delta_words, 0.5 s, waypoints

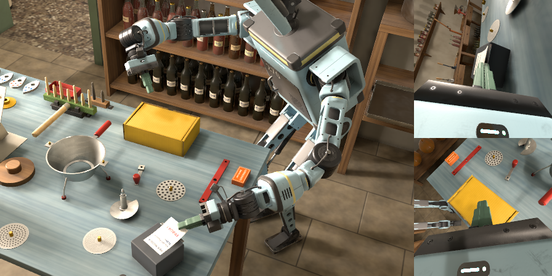R -164 1052 1551, 36 74 -57, -85 1 -53, 0. L -21 1172 996, -94 26 -23, 21 95 22, 0. Base. Camera 1265, 3 64 77, 100 -5 0

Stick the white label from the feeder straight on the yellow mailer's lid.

R away 1 tipaway 0 L right 20 up 60 away 10 tipaway 0 close 1 B500500500
